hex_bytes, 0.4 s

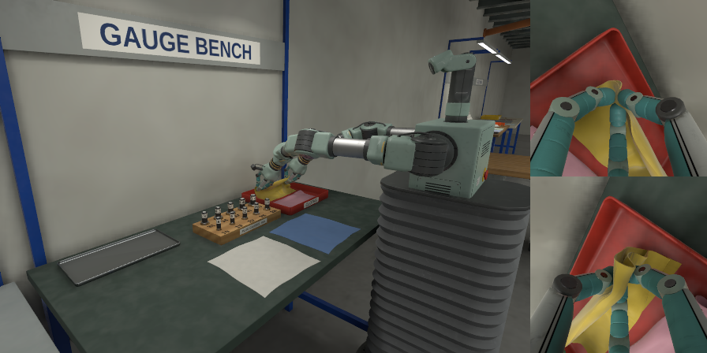R 115 448 1574, -46 78 42, 59 62 -52, 4, tips 0 -7 146, 9 7 147, -9 7 147. L -28 441 1437, -46 78 42, -58 -63 51, 5, tips 0 8 146, 10 -7 147, -10 -6 147. Base. Camera 1372, 0 26 97, 100 0 0

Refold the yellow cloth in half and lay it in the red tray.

7F78128808437F8801FFF8008008008008008008008008008007E489B7D8805806FF0800800800800800800800800800800800800
